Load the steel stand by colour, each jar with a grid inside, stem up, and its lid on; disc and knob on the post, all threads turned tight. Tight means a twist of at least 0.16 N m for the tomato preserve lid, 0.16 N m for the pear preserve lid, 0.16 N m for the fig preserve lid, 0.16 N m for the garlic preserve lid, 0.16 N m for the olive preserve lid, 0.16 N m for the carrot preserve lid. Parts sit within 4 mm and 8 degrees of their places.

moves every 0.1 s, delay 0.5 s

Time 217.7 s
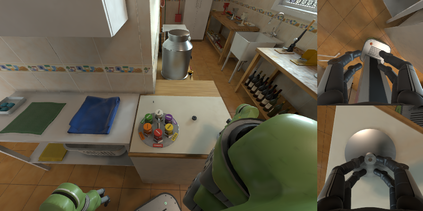C547 R613675350500600500408500460024t518481647i518521646m482515646r482484646e562616292 L436663260500600500567500574040t518528647i518472646m482472646r482528647e465622192

Rm500496500
Rm500496500
Rt500506499i500492498m500493497r500508498
Rt500515495i500479492m500482490r500520492
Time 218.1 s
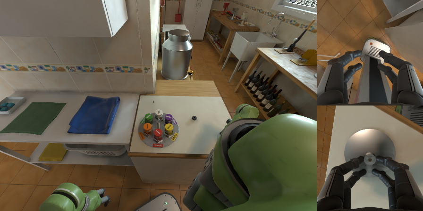C547 R613675350500600500408500460025t518479646i518521646m482511646r482483646e562616292 L436663260500600500567500574040t518528647i518472646m482472646r482528647e465622192

Rt500522490i500469485m500474482r500530484
Rt500521490i500470485r500525486
Rt500521490i500469485m500477485r500525486
Rr500525487
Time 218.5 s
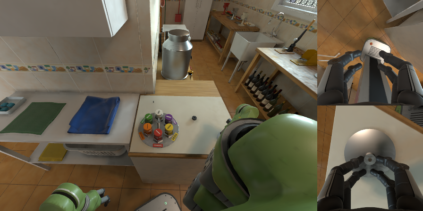C547 R613675350500600500408500460025t518479646i518521646m482506646r482483646e562616292 L436663260500600500567500574040t518528647i518472646m482472646r482528647e465622192

R497496500t500521491
R492491501
R479485503
R465481505500498499500
R450479507500495500500
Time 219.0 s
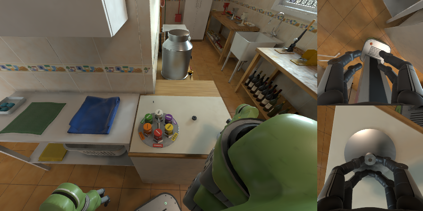C547 R612675349500600500408500460019t518483645i518518645m482500642r482490644e562616292 L436663260500600500567500574040t518528647i518472646m482472646r482528647e465622192

R442478509500493500500
R438479509500490500500
R437480510500488501500e480492491
R438480510500485501500e483494494
